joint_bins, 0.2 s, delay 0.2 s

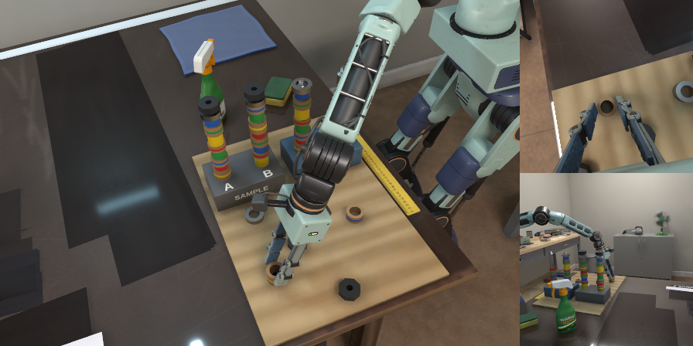R joints -26 71 21 53 -42 45 52, 671 393 53, 35 4 -94, 9 -100 -1, 41. Torso joints 381. Camera 767 851 834, -12 -67 -74, -96 26 -8

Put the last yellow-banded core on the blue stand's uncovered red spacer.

129 117 126 141 129 127 134 64 128
